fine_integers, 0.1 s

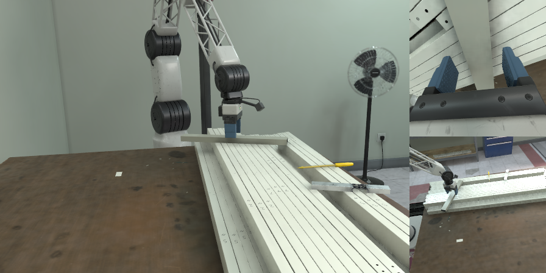R 517 203 116, 0 0 -100, 92 -38 0, 71. Camera 1823 -54 411, -97 12 -23, 13 99 -3
51737,20276,11635,-26118,-17430,-43,7123

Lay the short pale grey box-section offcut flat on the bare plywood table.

51728,20272,10068,-26121,-17425,-44,5423
